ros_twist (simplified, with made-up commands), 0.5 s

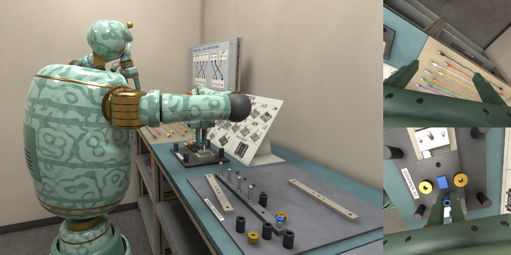R 470 -129 72, 0 0 -100, 94 -34 0, 14. L 379 299 273, 21 0 -98, -1 100 0, 110. Base. Camera -214 -864 388, 63 74 -24, 76 -65 0

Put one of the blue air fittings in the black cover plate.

right_twist: {linear: {x: 0.001, y: 0.000, z: -0.015}, angular: {x: 0.00, y: 0.00, z: 0.00}}
right_gripper: {position: 0.000}
left_twist: {linear: {x: 0.000, y: 0.000, z: 0.000}, angular: {x: 0.00, y: 0.00, z: 0.00}}
left_gripper: {position: 0.110}
cmd_vel: {linear: {x: 0.000, y: 0.000}, angular: {z: 0.000}}
